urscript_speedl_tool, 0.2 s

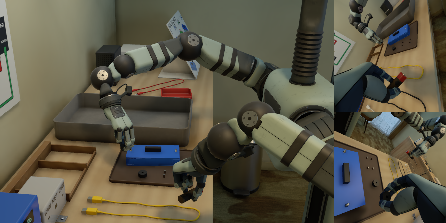R -117 541 987, 0 100 0, 56 0 -83, 18, tips 14 25 104, 20 55 105, 5 55 105, -9 36 47. L 56 519 723, 0 100 0, 67 0 -74, 5, tips 13 -27 104, 13 -52 105, 5 -38 53, -8 -37 47. Base. Camera 630, 0 40 92, 100 -1 0

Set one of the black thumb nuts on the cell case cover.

speedl(in_tool([0.094, -0.094, -0.008, -0.02, 0.00, -1.66]), a=5) # right
rq_move(246) # right
set_thumb([0.000, 0.000, 0.000]) # right
set_index([0.000, 0.000, 0.000]) # right
set_middle([0.000, 0.000, 0.000]) # right
set_ring([0.000, 0.000, 0.000]) # right
speedl(in_tool([0.000, 0.000, 0.000, 0.00, 0.00, 0.00]), a=5) # left
rq_move(255) # left
set_thumb([0.000, 0.000, 0.000]) # left
set_index([0.000, 0.000, 0.000]) # left
set_middle([0.000, 0.000, 0.000]) # left
set_ring([0.000, 0.000, 0.000]) # left
set_base([0.000, 0.000, 0.00])
